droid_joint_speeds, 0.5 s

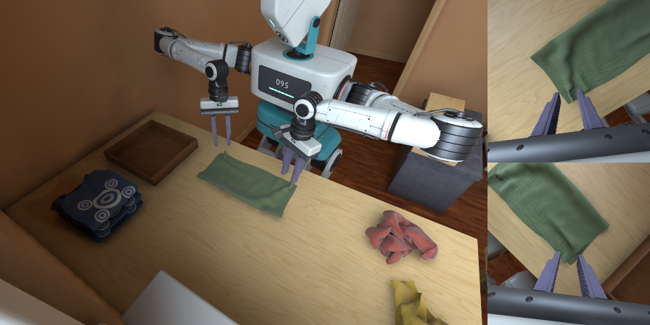R joints 109 51 -95 140 -85 77 -136, 322 -126 77, 17 17 -97, 72 -70 0, 35. L joints 117 49 -102 139 -76 81 -108, 298 159 78, 7 -2 -100, -27 -96 1, 35. Torso joints 208. Base. Camera 815 402 690, -54 -46 -71, -65 76 0

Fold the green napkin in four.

[0.08, -0.20, -0.03, -0.03, 0.02, -0.01, 0.30, 0.73, -0.01, -0.13, 0.01, -0.18, 0.05, 0.02, 0.04, 0.70, -0.002, 0.000, 0.000, 0.000]
